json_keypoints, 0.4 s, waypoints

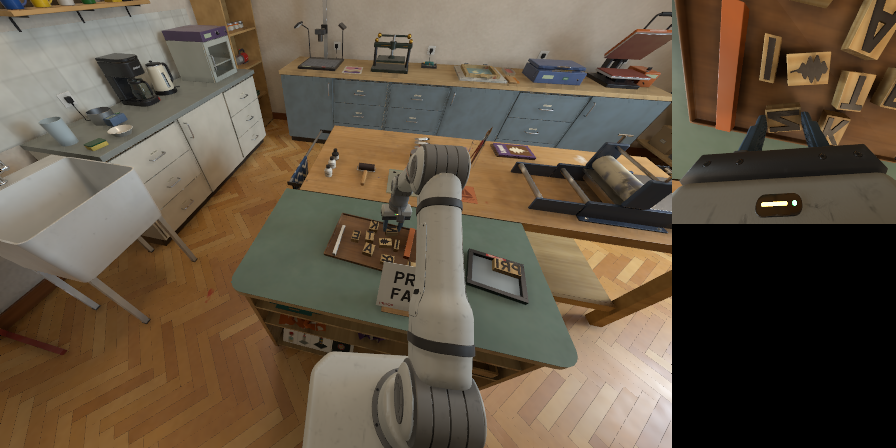R 686 -45 35, 0 0 -100, -5 100 0, 49. Base. Camera 4 155 769, 69 4 -73, 6 -100 0
{"arm": {"points": [685.9, -45.0, 155.0, 687.8, -80.0, 35.2, 684.1, -10.9, 34.9]}, "base": [0.0, 0.0, 0.000]}

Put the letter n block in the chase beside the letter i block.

{"arm": {"points": [685.4, -50.4, 185.0, 687.5, -81.0, 65.1, 685.0, -19.9, 65.0]}, "base": [0.5, 0.0, 0.000]}
